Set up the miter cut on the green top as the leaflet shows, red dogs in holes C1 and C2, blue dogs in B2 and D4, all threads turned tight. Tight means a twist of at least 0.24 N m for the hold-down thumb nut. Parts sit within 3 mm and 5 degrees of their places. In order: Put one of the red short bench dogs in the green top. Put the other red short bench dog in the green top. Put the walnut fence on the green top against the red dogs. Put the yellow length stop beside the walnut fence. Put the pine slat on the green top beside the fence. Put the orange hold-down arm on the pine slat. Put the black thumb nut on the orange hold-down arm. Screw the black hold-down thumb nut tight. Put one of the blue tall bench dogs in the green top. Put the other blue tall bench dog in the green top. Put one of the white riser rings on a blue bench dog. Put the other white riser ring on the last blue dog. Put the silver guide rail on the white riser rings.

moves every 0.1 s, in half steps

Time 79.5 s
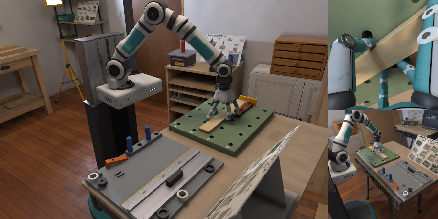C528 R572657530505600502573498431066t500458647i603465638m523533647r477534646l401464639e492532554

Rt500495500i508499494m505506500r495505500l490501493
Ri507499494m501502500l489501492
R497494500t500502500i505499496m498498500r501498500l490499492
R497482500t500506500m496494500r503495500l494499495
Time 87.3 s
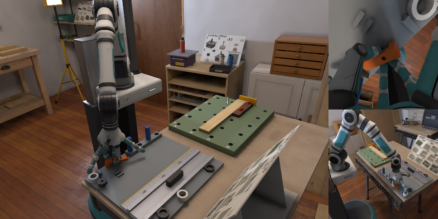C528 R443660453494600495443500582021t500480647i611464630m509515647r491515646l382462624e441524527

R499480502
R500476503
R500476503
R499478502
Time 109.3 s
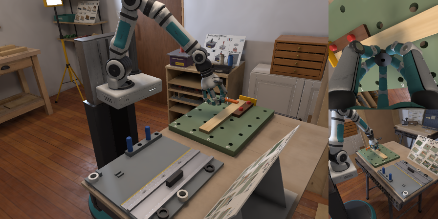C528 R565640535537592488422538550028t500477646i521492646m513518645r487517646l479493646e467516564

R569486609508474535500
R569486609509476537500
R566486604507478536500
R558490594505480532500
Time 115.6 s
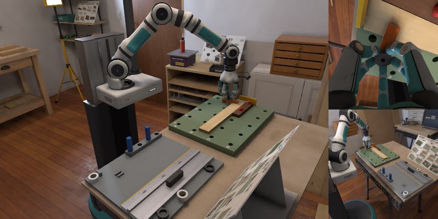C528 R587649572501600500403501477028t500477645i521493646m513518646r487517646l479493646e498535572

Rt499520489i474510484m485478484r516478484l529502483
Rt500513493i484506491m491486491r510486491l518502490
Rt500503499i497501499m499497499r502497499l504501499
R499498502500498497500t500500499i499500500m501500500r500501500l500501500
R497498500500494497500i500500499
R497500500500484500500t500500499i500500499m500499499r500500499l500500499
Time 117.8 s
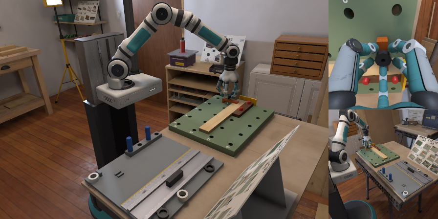C528 R587648572500600500599500483040t500472646i527491646m516522646r483523647l473491646e498535572

R497498500500394500500
R497498500500394500500
R497498500500396500500
R497498500498396499500
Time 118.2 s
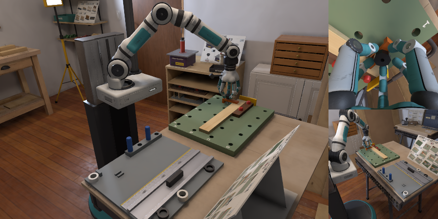C528 R587648572500600500575500566040t500472646i527491646m516522646r483523647l473491646e498535572

R497496500498396499500
R497496500500396500500
R497498500500396500500
R496498499500396500500
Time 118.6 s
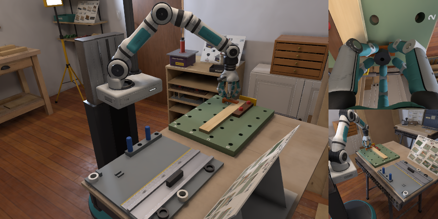C528 R587648572500600500506500600040t500472646i527491646m516522646r483523647l473491646e498535572

R497498500500396500500
R497498500500396500500
R497498500500398500500
R497496500500408500500
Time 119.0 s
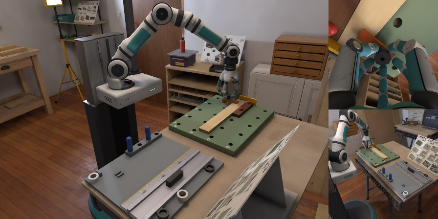C528 R587648572500600500434500575040t500472646i527491646m516522646r483523647l473491646e498535572

R497496500500424500500
R497498500501458498500
R497498500501486498500
R497498498
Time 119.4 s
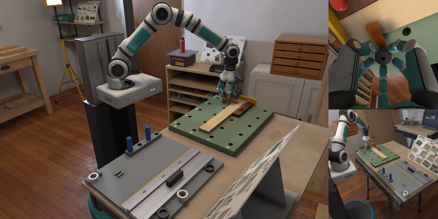C528 R587648572500600500412500547040t500472646i527491646m516522646r483523647l473491646e498535572

hold
Rt500501500i499501500m500499500r501498500l502500500
R497498500500502500500t500504500i496501500m498497500r503496500l505501500
R497498500500504500500
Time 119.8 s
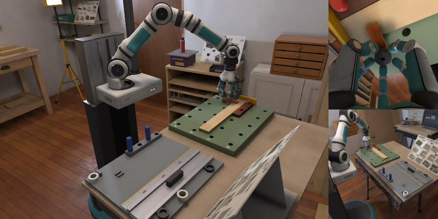C528 R587648572500600500412500547039t500472646i527491646m516522646r484522647l474491646e498535572

R497498500498506499500t500504500i496501500r503496500l505502500
R497498500500512500500t500499500i496502500m498497500r503496500l505502500
R496498502500534500500i501500500m498497501r502498500l500500499
R497498500500558500500t500502499i498501499m499500500r501499499l502500499
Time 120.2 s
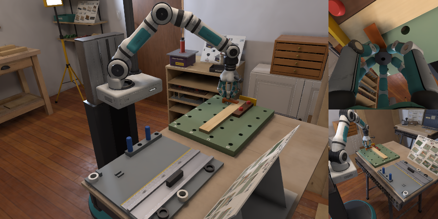C528 R587648572500600500416500554033t500474647i524492647m515519646r487519647l478493647e498535572

R497498500500582500500t500514494i483506491m490488492r510486491l518505491
R498498499500598500500t500524488i470510481m482477481r517475480l531509480
R497498500500604500500t500523487i470510480m483476481r517474480l531509479
R497496500500604500500t500526485i466512476m481473477r519471475l535509475
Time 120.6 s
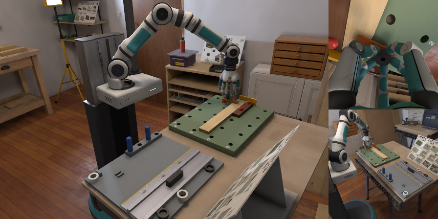C528 R588648572500600500465500594028t500476646i522492646m513518645r489518646l479495646e498535572

R496496499500604500500t500528482i464513472m479471473r521469471l538509471
R496496499500606500500l538508471
R496496499500606500500m480471474r520468472
R496496499500604500500t500527483l538507471
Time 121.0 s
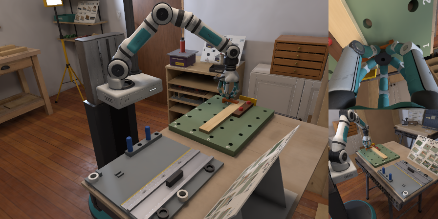C528 R588648572500600500551500586028t500477646i521492646m513518645r489518646l479495646e498535572

R496496499500604500500
R496496499500604500500
R494496501501604498500
R494496501501606498500
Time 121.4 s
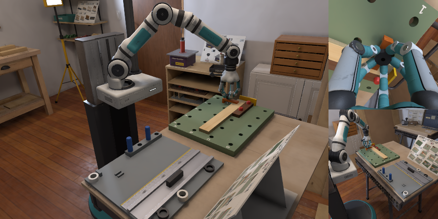C528 R588648572500600500597500525028t500477646i521492646m513518645r489518646l479495646e498535572

R494496501500606500500i465514473l538506471
R494496501500604500500
R494496501500604500500
R494496501501606498500
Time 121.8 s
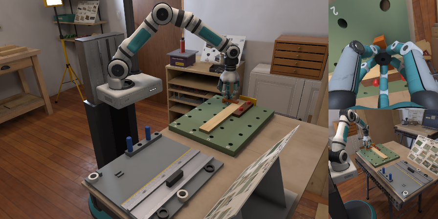C528 R588648571500600499586500448028t500477646i522493646m513518645r489518646l479495646e498535572

R494496501501606498500
R493496502500604500500
R493496502500604500500
R493496502500604500500
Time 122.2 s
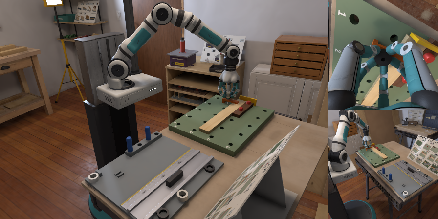C528 R587648571500600500523500403028t500477646i522493646m513518645r489518646l479495646e498535572

R495496503500604500500
R495496503500606500500
R496496502500606500500
R496496502500604500500
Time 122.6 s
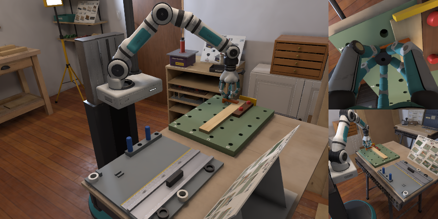C528 R587648571500600500447500415028t500477646i522493646m513518645r489517646l479495646e498535572

R496496502500602500500
R496496502500594500500t500527482i465515472r519468472
R496496502498580499500
R496496502498550499500
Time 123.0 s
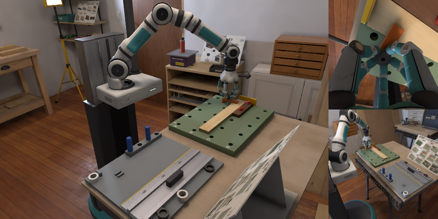C528 R587649572500600500405500469028t500477646i522493646m513518645r489517646l479495646e498535572

R496496502500518500500
hold
Rm481470474l538506471
Rt500523487i470512480m484475481r516473480l532506479
Rt500509496i488505494m493490494r507489494l514502494
R496496502500498500500t500499500i499500500m499500500r500500501l500501500
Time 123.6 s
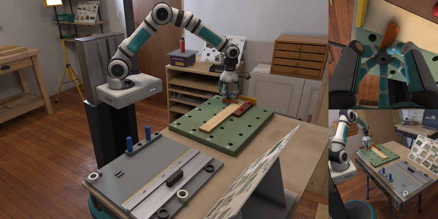C528 R587648572500600500403500477028t500476646i522493646m513518645r488517646l479495646e498535572

R496496502500494500500i501500500m500501500r500501500l499500500
R497496500500490500500t500500499r499500499
R497498500500470500500t500500499i500500499m500500499r499500499l500500499
R497498500500446500500t500499499i501500499m501501499r499501499l499500499
